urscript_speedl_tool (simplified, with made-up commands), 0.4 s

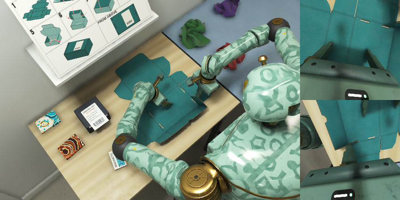R 188 1154 610, -14 99 -10, -63 -1 78, 0. L 27 1235 645, 40 86 33, 63 0 -77, 101. Base. Camera 1253, -3 89 45, 100 3 0

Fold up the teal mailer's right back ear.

right: speedl(in_tool([-0.154, 0.214, 0.011, 0.03, -0.27, -0.19]), a=5)
right: rq_move(254)
left: speedl(in_tool([0.000, 0.000, 0.000, 0.00, 0.00, 0.00]), a=5)
left: rq_move(21)
set_base([0.000, 0.000, 0.000])
